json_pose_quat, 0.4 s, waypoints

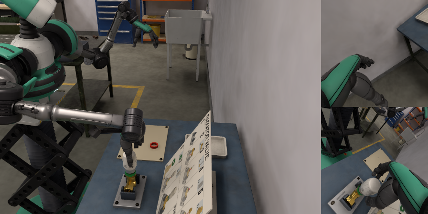R 483 -325 153, 1 4 -100, -30 95 3, 56, tips 15 11 124, 24 82 125, 6 82 126, -10 40 64, -21 39 56. L 419 423 299, 0 0 -100, -100 0 0, 96, tips 15 12 123, 21 -106 124, 4 -106 125, -13 -107 122, -28 -104 102. Base. Camera 666 -1027 726, -10 87 -48, 99 11 0
{"right": {"position": [0.483, -0.325, 0.153], "rotation": [0.008, -0.151, 0.988, 0.018], "gripper": 0.056, "thumb": [0.015, 0.011, 0.124], "index": [0.024, 0.082, 0.125], "middle": [0.006, 0.082, 0.126], "ring": [-0.010, 0.040, 0.064], "little": [-0.021, 0.039, 0.056]}, "left": {"position": [0.419, 0.423, 0.299], "rotation": [0.001, -0.707, 0.707, 0.000], "gripper": 0.096, "thumb": [0.015, 0.012, 0.123], "index": [0.021, -0.106, 0.124], "middle": [0.004, -0.106, 0.125], "ring": [-0.013, -0.107, 0.122], "little": [-0.028, -0.104, 0.102]}, "base": [0.000, 0.000, 0.000]}

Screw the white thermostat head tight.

{"right": {"position": [0.484, -0.322, 0.153], "rotation": [-0.003, -0.572, 0.820, -0.001], "gripper": 0.055, "thumb": [0.015, 0.012, 0.124], "middle": [0.006, 0.082, 0.125], "ring": [-0.010, 0.041, 0.065], "little": [-0.021, 0.039, 0.058]}, "left": {"position": [0.420, 0.424, 0.299], "rotation": [0.000, -0.707, 0.707, 0.000]}}
